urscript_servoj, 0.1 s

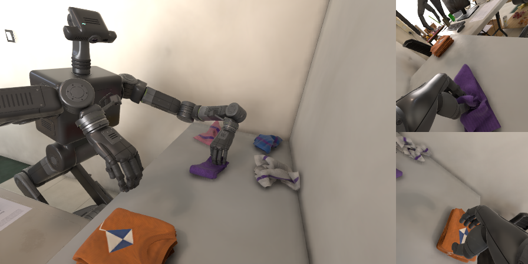R joints 125 63 -100 123 -104 74 -121, 478 -230 963, 0 0 -100, 100 8 0, 50, tips 15 14 124, 21 79 125, 4 79 125, -12 79 122, -28 81 110. L joints 73 32 -43 67 91 -96 -69, 572 199 834, 1 0 -100, 12 99 0, 6, tips 15 -32 125, 22 -52 126, 4 -55 126, -12 -53 121, -27 -54 109. Torso joints 189. Base. Camera 827 -562 1304, -38 83 -40, 89 45 9
servoj([2.1769, 1.0937, -1.7515, 2.1508, -1.8191, 1.2853, -2.1140]) # right
rq_move(123) # right
set_thumb([0.015, 0.014, 0.124]) # right
set_index([0.021, 0.079, 0.125]) # right
set_middle([0.004, 0.079, 0.125]) # right
set_ring([-0.012, 0.079, 0.122]) # right
set_little([-0.028, 0.081, 0.110]) # right
servoj([1.2683, 0.5558, -0.7517, 1.1630, 1.5964, -1.6838, -1.2108]) # left
rq_move(239) # left
set_thumb([0.015, -0.032, 0.125]) # left
set_index([0.022, -0.052, 0.126]) # left
set_middle([0.004, -0.055, 0.126]) # left
set_ring([-0.012, -0.053, 0.121]) # left
set_little([-0.027, -0.054, 0.109]) # left
set_torso([0.189])
set_base([0.000, 0.000, 0.0000])

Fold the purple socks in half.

set_thumb([0.015, 0.014, 0.125]) # right
set_little([-0.028, 0.082, 0.110]) # right
rq_move(244) # left
set_thumb([0.015, -0.040, 0.124]) # left
set_index([0.021, -0.060, 0.125]) # left
set_middle([0.004, -0.057, 0.125]) # left
set_ring([-0.012, -0.056, 0.122]) # left
set_little([-0.027, -0.058, 0.109]) # left
set_base([0.000, 0.000, 0.0001])
